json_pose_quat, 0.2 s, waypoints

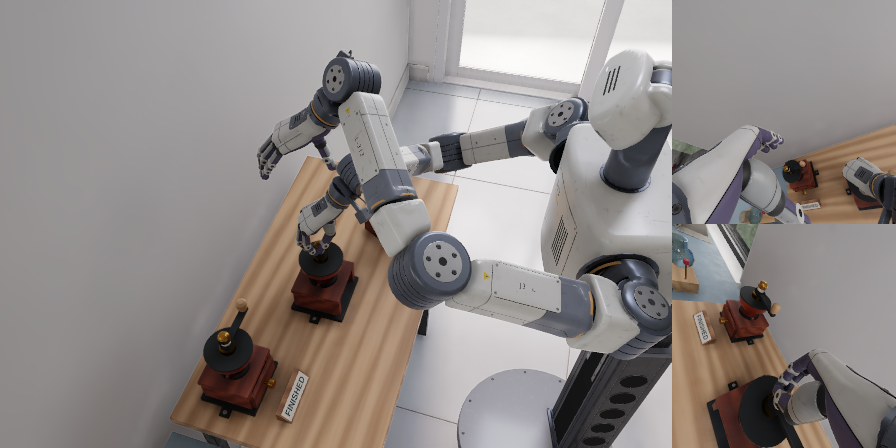R 606 -122 205, 0 2 -100, 94 33 0, 0, tips 25 50 118, 23 57 125, 5 62 125, -10 43 56, -22 42 51. L 610 -46 545, 0 0 -100, -100 0 0, 96, tips 15 12 123, 21 -106 124, 4 -106 125, -13 -107 122, -28 -104 102. Base. Camera 444 771 1333, 9 -65 -76, -100 -7 -6
{"right": {"position": [0.606, -0.122, 0.205], "rotation": [0.007, -0.579, -0.815, -0.006], "gripper": 0.000, "thumb": [0.025, 0.050, 0.118], "index": [0.023, 0.057, 0.125], "middle": [0.005, 0.062, 0.125], "ring": [-0.010, 0.043, 0.056], "little": [-0.022, 0.042, 0.051]}, "left": {"position": [0.610, -0.046, 0.545], "rotation": [0.001, 0.707, -0.707, 0.000], "gripper": 0.096, "thumb": [0.015, 0.012, 0.123], "index": [0.021, -0.106, 0.124], "middle": [0.004, -0.106, 0.125], "ring": [-0.013, -0.107, 0.122], "little": [-0.028, -0.104, 0.102]}, "base": [0.000, 0.000, 0.000]}

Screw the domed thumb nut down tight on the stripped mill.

{"right": {"position": [0.603, -0.126, 0.205], "rotation": [0.007, -0.580, -0.815, -0.004], "gripper": 0.023, "thumb": [0.016, 0.025, 0.122], "index": [0.023, 0.069, 0.126], "middle": [0.007, 0.067, 0.125], "ring": [-0.010, 0.041, 0.064], "little": [-0.021, 0.039, 0.058]}, "left": {"position": [0.608, -0.048, 0.545], "rotation": [0.000, 0.707, -0.707, 0.000]}}
